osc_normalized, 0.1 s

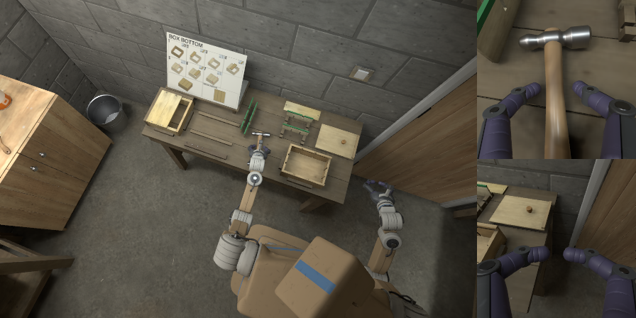R 520 -216 206, 81 11 -58, 14 -99 1, 15, tips 0 -16 130, 0 16 130. L 570 338 15, 66 12 -74, 19 -98 0, 40, tips 0 29 146, 0 -28 147. Base. Camera 47 253 1385, 29 12 -95, 34 -94 -1

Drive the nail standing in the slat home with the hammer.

[0.000, 0.000, 0.000, 0.000, 0.000, 0.000, 0.77, 0.000, 0.000, 0.000, 0.000, 0.000, 0.000, 0.000, 0.000, 0.000, 0.000, 0.000, 0.000, 0.41, 0.000, -0.012, 0.000, 0.000, 0.012, 0.000, 0.000, 0.000, 0.000]
